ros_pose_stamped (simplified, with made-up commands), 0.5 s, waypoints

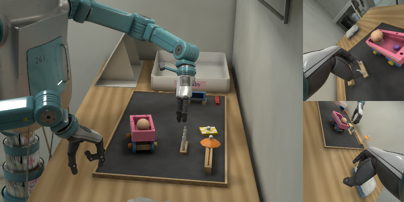R 433 -279 132, 0 0 -100, 57 82 0, 39, tips 15 9 124, 15 84 126, 6 44 74. L 537 176 115, 1 -1 -100, -37 93 -1, 23, tips 15 -28 124, 24 -66 125, 7 -66 125. Base. Camera 1045 -1313 791, -36 86 -37, 92 39 1
right_pose: {position: {x: 0.4334, y: -0.2792, z: 0.1315}, orientation: {x: -0.300, y: -0.954, z: -0.002, w: 0.003}}
right_gripper: {position: 0.0395}
right_thumb: {thumb_x: 0.0151, thumb_y: 0.0093, thumb_z: 0.1243}
right_index: {index_x: 0.0148, index_y: 0.0841, index_z: 0.1257}
right_middle: {middle_x: 0.0061, middle_y: 0.0435, middle_z: 0.0745}
left_pose: {position: {x: 0.5371, y: 0.1757, z: 0.1152}, orientation: {x: -0.190, y: 0.982, z: -0.005, w: 0.006}}
left_gripper: {position: 0.0229}
left_thumb: {thumb_x: 0.0153, thumb_y: -0.0279, thumb_z: 0.1242}
left_index: {index_x: 0.0238, index_y: -0.0658, index_z: 0.1253}
left_middle: {middle_x: 0.0066, middle_y: -0.0657, middle_z: 0.1252}
base: {forward: 0.0000, left: 0.0000, turn_left: 0.000}

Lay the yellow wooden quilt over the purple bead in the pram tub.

right_gripper: {position: 0.0396}
right_thumb: {thumb_x: 0.0147, thumb_y: 0.0093, thumb_z: 0.1246}
right_index: {index_x: 0.0149, index_y: 0.0843, index_z: 0.1257}
right_middle: {middle_x: 0.0062, middle_y: 0.0436, middle_z: 0.0746}
left_pose: {position: {x: 0.5957, y: 0.3044, z: 0.0706}, orientation: {x: -0.371, y: 0.929, z: 0.000, w: -0.002}}
left_gripper: {position: 0.0232}
left_thumb: {thumb_x: 0.0153, thumb_y: -0.0276, thumb_z: 0.1242}
left_index: {index_x: 0.0238, index_y: -0.0667, index_z: 0.1254}
left_middle: {middle_x: 0.0066, middle_y: -0.0649, middle_z: 0.1249}
base: {forward: 0.0001, left: -0.0002, turn_left: 0.000}
